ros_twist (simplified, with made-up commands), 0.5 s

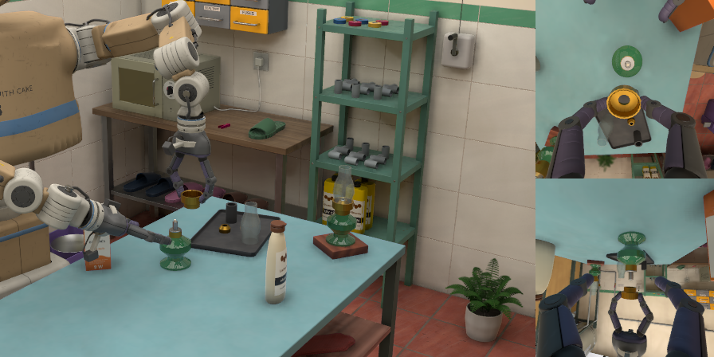R 494 59 843, 5 88 -48, -100 6 0, 90, tips 0 -54 146, 0 53 147. L 484 193 889, 0 0 -100, -99 -17 0, 40, tips 0 28 145, 0 -29 146. Base. Camera 1715 -988 1542, -61 71 -34, 75 66 3

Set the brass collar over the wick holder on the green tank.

right_twist: {linear: {x: -0.010, y: 0.043, z: -0.031}, angular: {x: 0.00, y: 0.00, z: 0.00}}
right_gripper: {position: 0.060}
right_thumb: {thumb_x: 0.000, thumb_y: 0.022, thumb_z: 0.000}
right_index: {index_x: 0.000, index_y: -0.031, index_z: -0.002}
left_twist: {linear: {x: 0.000, y: -0.041, z: -0.002}, angular: {x: 0.00, y: 0.00, z: 0.05}}
left_gripper: {position: 0.026}
left_thumb: {thumb_x: 0.000, thumb_y: 0.000, thumb_z: 0.000}
left_index: {index_x: 0.000, index_y: 0.000, index_z: 0.000}
cmd_vel: {linear: {x: 0.000, y: 0.000}, angular: {z: 0.000}}
